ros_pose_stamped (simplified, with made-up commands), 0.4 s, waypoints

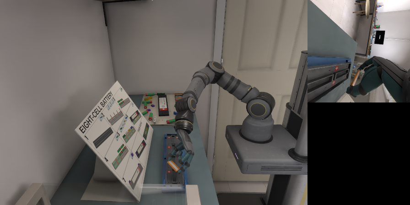R 457 334 928, 59 39 -71, -55 84 0, 33, tips 13 8 105, 13 70 105, 5 37 55. Base. Camera 461 853 1389, 9 -91 -41, -100 -8 -6
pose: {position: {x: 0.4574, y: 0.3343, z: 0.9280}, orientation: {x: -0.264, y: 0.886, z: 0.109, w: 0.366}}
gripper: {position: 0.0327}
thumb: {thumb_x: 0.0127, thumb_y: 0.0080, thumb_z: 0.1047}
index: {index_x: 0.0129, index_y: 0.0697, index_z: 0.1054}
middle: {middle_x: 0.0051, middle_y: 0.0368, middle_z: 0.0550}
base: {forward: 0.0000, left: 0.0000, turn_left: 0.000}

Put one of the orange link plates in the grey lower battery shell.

pose: {position: {x: 0.4565, y: 0.3344, z: 0.9294}, orientation: {x: -0.264, y: 0.886, z: 0.109, w: 0.366}}
gripper: {position: 0.0177}
thumb: {thumb_x: 0.0135, thumb_y: 0.0206, thumb_z: 0.1038}
index: {index_x: 0.0137, index_y: 0.0575, index_z: 0.1043}
middle: {middle_x: 0.0051, middle_y: 0.0373, middle_z: 0.0534}
